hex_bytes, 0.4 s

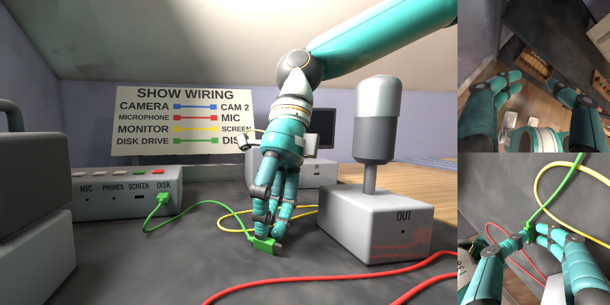R 52 132 264, -25 92 -32, 52 40 76, 10, tips 0 -15 146, 12 12 147, -12 12 147. L -273 390 -39, -7 72 70, 73 -44 52, 40, tips 0 29 145, 12 -28 146, -12 -28 146. Base. Camera 937, 0 12 99, 100 0 0

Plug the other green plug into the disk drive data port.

8007BC83A83280E7FDDED8007F17FF8008187FE8008187FE800800800800800800AF3800800800800800800800800800800800800
